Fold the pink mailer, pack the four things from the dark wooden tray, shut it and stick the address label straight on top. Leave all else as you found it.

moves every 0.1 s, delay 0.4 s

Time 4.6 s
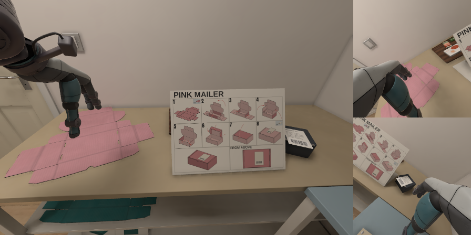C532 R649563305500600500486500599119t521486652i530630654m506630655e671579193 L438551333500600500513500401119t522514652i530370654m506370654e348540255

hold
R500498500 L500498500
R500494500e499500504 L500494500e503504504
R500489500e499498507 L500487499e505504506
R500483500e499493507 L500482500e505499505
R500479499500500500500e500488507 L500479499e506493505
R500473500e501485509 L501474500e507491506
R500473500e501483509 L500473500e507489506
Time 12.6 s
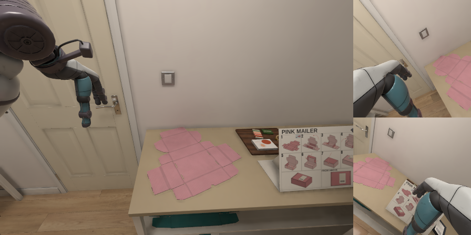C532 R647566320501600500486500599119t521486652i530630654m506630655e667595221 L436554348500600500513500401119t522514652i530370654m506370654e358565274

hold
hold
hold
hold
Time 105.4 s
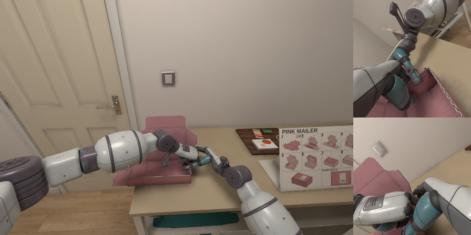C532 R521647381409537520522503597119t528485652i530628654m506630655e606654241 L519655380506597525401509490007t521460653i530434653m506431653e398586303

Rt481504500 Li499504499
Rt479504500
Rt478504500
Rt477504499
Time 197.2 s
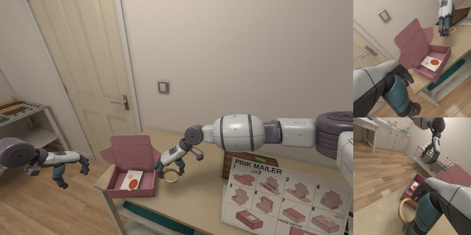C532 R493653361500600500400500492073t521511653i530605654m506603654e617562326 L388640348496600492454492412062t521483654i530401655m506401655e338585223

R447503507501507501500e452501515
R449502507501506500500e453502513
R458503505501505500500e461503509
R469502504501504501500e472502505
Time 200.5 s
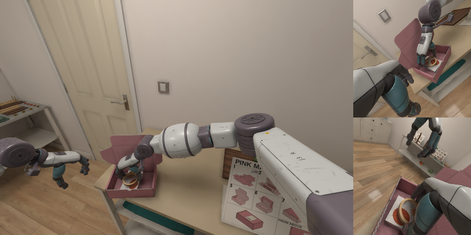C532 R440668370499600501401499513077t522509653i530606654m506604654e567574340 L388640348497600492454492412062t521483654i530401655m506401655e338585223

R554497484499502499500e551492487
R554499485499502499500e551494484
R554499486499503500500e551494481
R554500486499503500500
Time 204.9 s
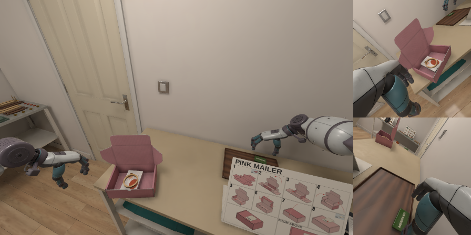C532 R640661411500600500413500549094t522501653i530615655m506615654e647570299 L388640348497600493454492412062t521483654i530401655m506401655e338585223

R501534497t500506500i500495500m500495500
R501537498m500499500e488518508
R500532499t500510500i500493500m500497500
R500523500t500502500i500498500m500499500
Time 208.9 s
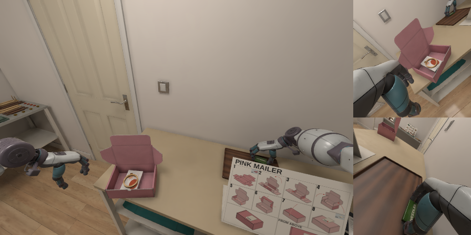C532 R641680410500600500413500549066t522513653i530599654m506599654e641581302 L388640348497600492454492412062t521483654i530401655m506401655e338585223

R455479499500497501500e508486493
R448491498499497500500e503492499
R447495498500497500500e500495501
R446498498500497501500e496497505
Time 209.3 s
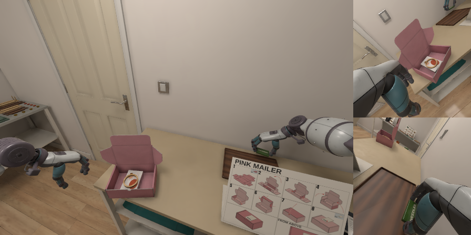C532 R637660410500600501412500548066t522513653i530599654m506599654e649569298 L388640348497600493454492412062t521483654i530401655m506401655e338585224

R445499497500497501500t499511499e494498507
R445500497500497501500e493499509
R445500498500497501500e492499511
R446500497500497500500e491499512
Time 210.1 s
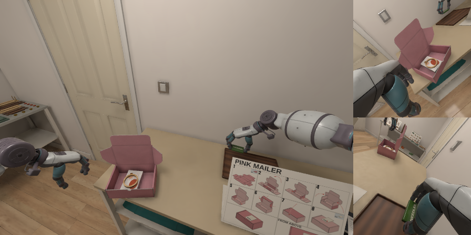C532 R593654408500600500409500541066t521513653i530599654m506599654e648563300 L388640348496600492454492412062t521483654i530401655m506401655e338585223

R447499486500497500500e489497511
R448499484500497501500e488497512
R448501483500497501500e487497513
R448500483500497501500e486497514
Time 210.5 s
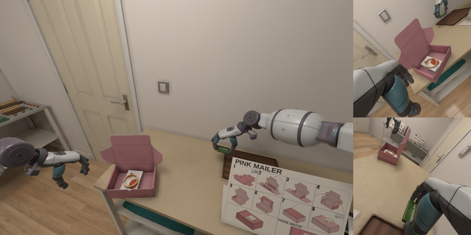C532 R568653404500600500407500537066t521513653i530599654m506599654e643562306 L388640347497600492454492412062t521483654i530401655m506401655e338585223

R448500483500497500500e484497515
R450500480500497500500t501511500e484497515
R453500475500497500500e486495512
R462500466500497501500e493494506
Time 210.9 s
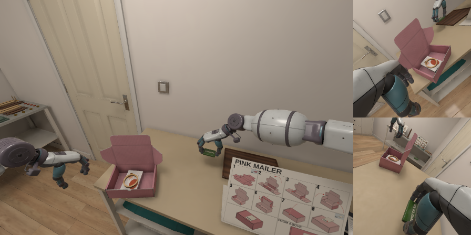C532 R548654399500600500406500533066t521513653i530599654m506599654e639561310 L388640348496600492454492412062t521483654i530401655m506401655e338585223

R471499458500497501500e500493500
R475500453500496500500e503494499
R474500453500496500500e500494501
R469501456e494495506
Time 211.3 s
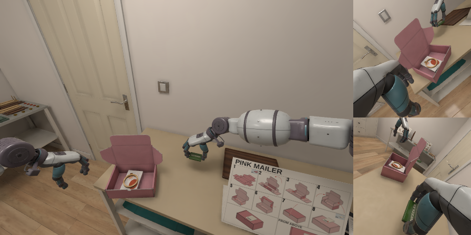C532 R527654390501600500404501529066t521513653i530599654m506599654e632559316 L388640348496600492454492412062t521483654i530401655m506401655e338585223

R462499462500497501500e487496510
R458502465499496500500e479500516
R455500471499497500500e473502518
R452502478499497500500e467505522
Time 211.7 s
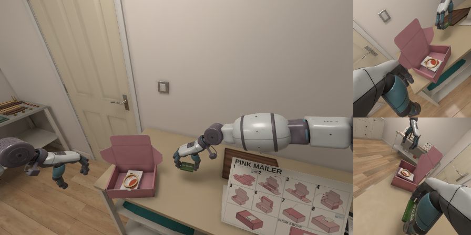C532 R515654371501600501403500525066t521513654i530599654m506599654e631556317 L388640348496600492454492412062t521483654i530401655m506401655e338585223

R448500487500497501500e461505523
R447503496500497501500e456507524
R446501505500497501500e453506523
R447503510500497500500e450507521
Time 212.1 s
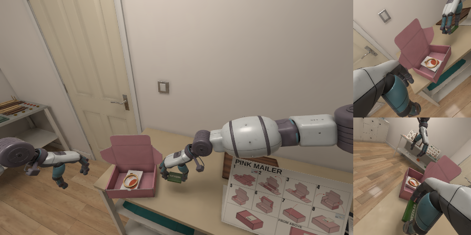C532 R498654356501600500402500521066t521513654i530599654m506599654e623555323 L388640348496600492454492412062t521483654i530401655m506401655e338585223

R447503512500497500500e450507518
R447501512501497501500e450506515
R449503511501497501500e451508513
R458503509
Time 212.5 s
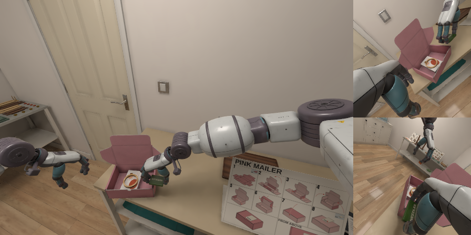C532 R473655354500600500401500516066t521513654i530599654m506599654e599558335 L388640348496600492454491412062t521483654i530401655m506401655e338585223

R470502507500499500500
R485500504
R496499502501499501500
hold
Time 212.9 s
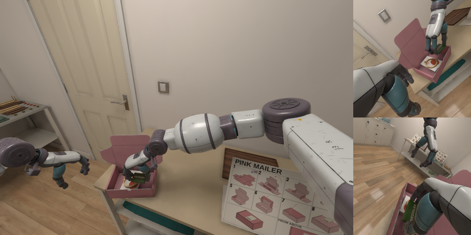C532 R453656359500600500401500512066t521513654i530599654m506599654e583560340 L388640348496600492454491412062t521483654i530401655m506401655e338585223

hold
R493507510
R485515518
R485524518e479517501
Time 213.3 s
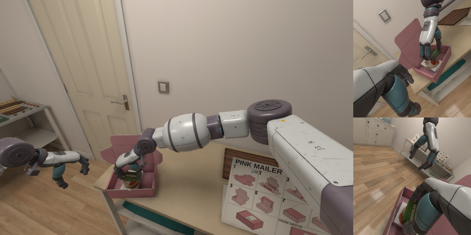C532 R445656360500600500401500510066t521513654i530599654m506599654e575562341 L388640348497600492454492412062t521483654i530401655m506401655e338585223

R490527513e483516499
R496525506
R499519502
R501515500
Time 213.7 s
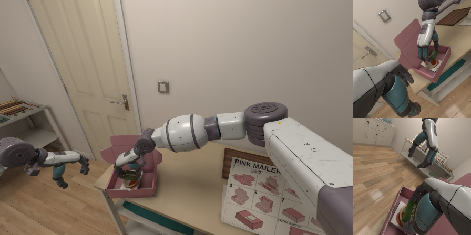C532 R442659364500600500400500510066t521513654i530599654m506599654e571565341 L388640348496600492454492412062t521483654i530401655m506401655e338585223

R500511500
R499506500
hold
hold
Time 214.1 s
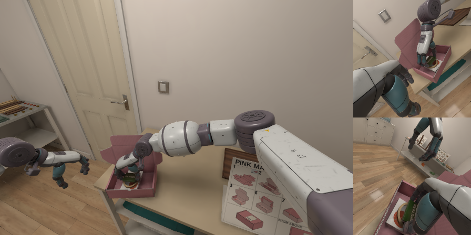C532 R440669368500600500400500510066t521513654i530599654m506599654e567572340 L388640348496600492454492412062t521483654i530401655m506401655e338585223

hold
R500500500t501508500i500496500m500497500 L501497509500502493500
R500499500t500503500i500499500m500499500 L501493519501504486500
R500498500t500499500i500501500m500501500 L501491524501504482500
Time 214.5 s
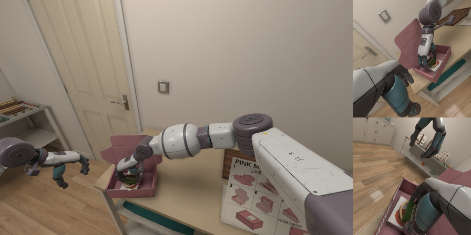C532 R440672368500600500400500510066t521513654i530599654m506599654e566574340 L388640348497600492454492412062t521483654i530401655m506401655e338585223

R500495500500501500500 L501491524501504482500
R502478499500503500500t500499500i500501500m500501500 L501491523501504482500
R504462498499507499500t500499500i500501500m500501500e509469505 L501491523502504482500
R507466497499512498500t500497500i500503500m500503500 L502491522502504482500
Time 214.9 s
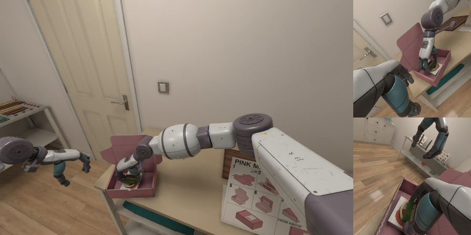C532 R439672368500600500400500510067t521512654i530599654m506599655e566574340 L389638353509599493450499413062t521483654i530401655m506401655e340589227

R510483493498516498500t500494500i500508500m500508500 L502493522501504483500
R511494492497519498500t500495500i500508500m500508500 L502494523500504483500
R511495494497519498500t500498500 L502493525501504483500
R511495494497519498500 L502493524501504483500
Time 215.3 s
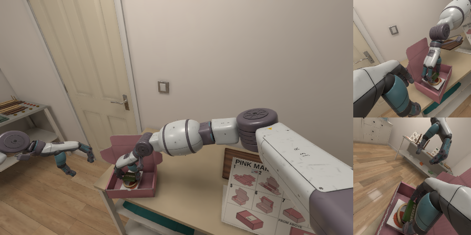C532 R441661367500600500402500517070t521511654i530601654m506601655e569563341 L391633362535594494446515417062t521483654i530401655m506401655e346598235

R511496493498519498500 L503493523501504483500
R511495493498519498500e507501499 L503493523501504483500
R512496492498519497500e505500499 L503493523501504483500
R511496493498519497500e504501499 L503494523500505483500
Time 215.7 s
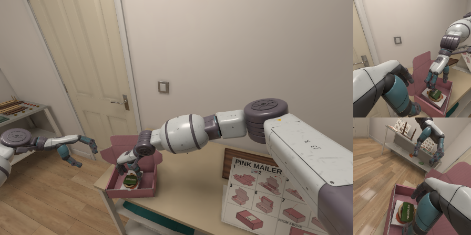C532 R445658364503600496408504540083t521506654i530609654m506609655e573561341 L392630371555583493447528420062t521483654i530401655m506401655e352605245

R511496493498519497500e502502499 L503494523500505483500
R511496493497519497500e501502499 L503496519501503486500
R511496493497519498500e501502500 L502496513501502490500
R511496492498519498500e500501500 L501497506
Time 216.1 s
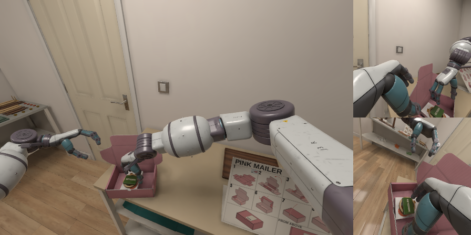C532 R450656361504600492423508564083t521506654i530609654m506609655e577562341 L394626380574567490451543424062t521483654i530401655m506401655e362610259

R511496492498519497500 L501500502499501499500
R511494493498519497500
R511496493497519497500
R512498493497519497500
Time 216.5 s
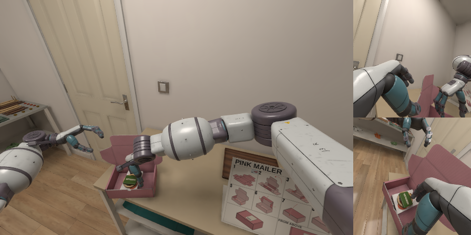C532 R454654358503599487445513582083t521506654i530609654m506609655e578563340 L395624388586550487457554427062t521483654i530401655m506401655e372611273

R510500494498518497500e494500501
R506515497498516497500e489507501
R502529500498512497500e486517500
R498535502499507498500e487521499
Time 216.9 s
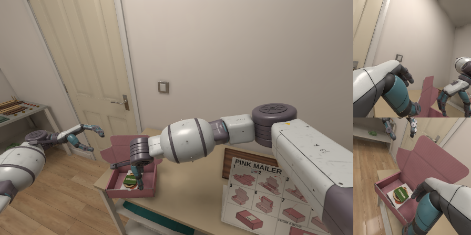C532 R460652355502598482474517595083t521506654i530609654m506609655e578565340 L396624389586549486457554427062t521483654i530401655m506401655e373610275

R496527504e490515499
R497516503
R499506500
hold
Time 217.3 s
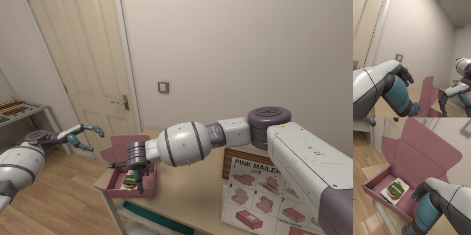C532 R462658354501598479494521598083t521506654i530609654m506609655e575569340 L396624389586549486457554427062t521483654i530401655m506401655e373610275

hold
R500503500
R500514500
R500527500
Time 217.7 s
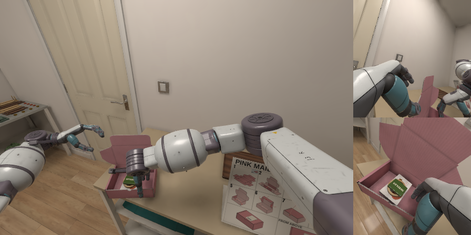C532 R461665354501598480497520598083t521506654i530609654m506609655e572573340 L396623389586549486457554427062t521483654i530401655m506401655e373610275

R500534499
R500533500
R501529500
R501523499
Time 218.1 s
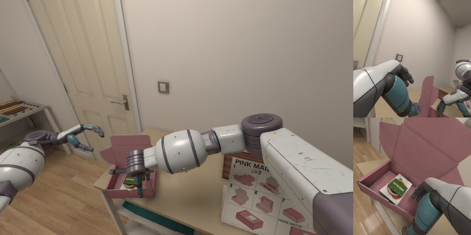C532 R461667355501598480496520598083t521506654i530609654m506609655e572574339 L396623389586549486457554427062t521483654i530401655m506401655e373610275

R502520497
R501516497
Ri501504501m500503501
Ri501504501m501503501
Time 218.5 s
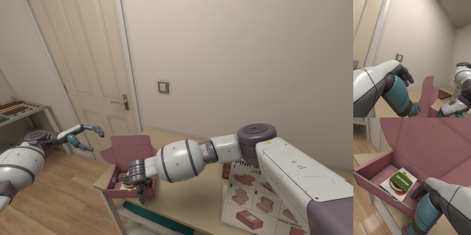C532 R461679355501598481496519598081t521506654i529607654m506608654e571582338 L396623389586549486457554427062t521483654i530401655m506401655e373610275

Ri501506501m501504501
Rm501505501
Ri501507501 L501499502501500500500
Ri501507501m501505502 L515500502505500500500
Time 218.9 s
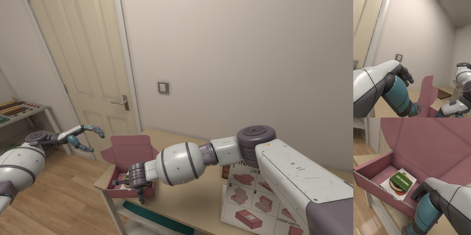C532 R460680356500599485496515599080t521506654i529606654m505607654e570584338 L396624389586549486457554427062t521483654i530401655m506401655e373610276

R502514499i502508501 L530502502508500500500
R502513499 L538503502510500500500e506519488
R501513499i502509500m500505501 L538501503512500500500e507518489
R501512499 L538501503513500500500e510518491
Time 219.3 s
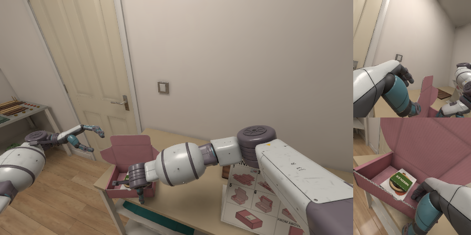C532 R460680356499599486497514599081t521506654i529606655m506608654e570584338 L397623389586550487457555428062t521483654i530401655m506401655e373612275

Ri502509499 L536503502513500499500e512519492
L526502500516500499500
R501512500494500499500i502509499 L515503498518500500500
R501512500 L508503497519500500500
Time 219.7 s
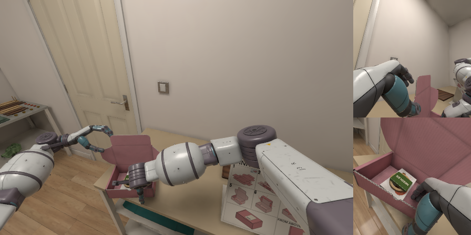C532 R461680356500599485497515599082t521506654i530607655m506609655e570584338 L412624389585552495456565438062t521483654i530401655m506401655e376620270

Rm499504501 L506503496519501500500
Ri502509499 L505504495518501500500
L503503495518500500500
Ri502510499m499503501 L500504495519500500500
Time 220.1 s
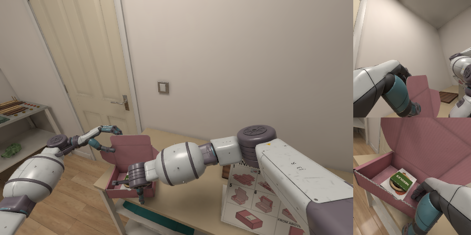C532 R461680355500599484497516599082t521506654i530608655m506610654e570584338 L422625389585552506456576452062t521483653i530401655m506401655e379625268

L500504496519501500500e506508497
R501513500m499503501 L500505497519501500500i501501500e507506499
Ri501508499 L500507499519501501500t497499500e509506501
L500510501519501501500t495500500i501502500e512506504
